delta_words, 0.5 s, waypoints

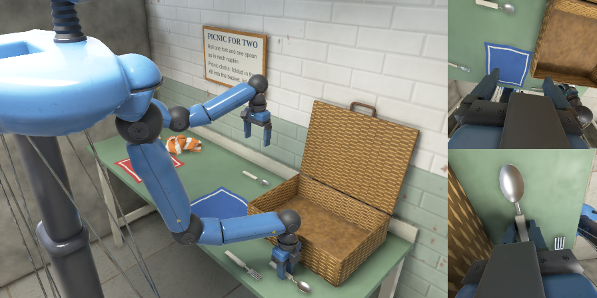R 183 938 856, 0 100 0, -76 0 -66, 31. L 115 617 1244, 0 100 0, 66 0 -75, 94. Base. Camera 1772, -1 47 88, 100 3 0

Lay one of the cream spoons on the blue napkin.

R right 0 close 6 L right 0 B500500500
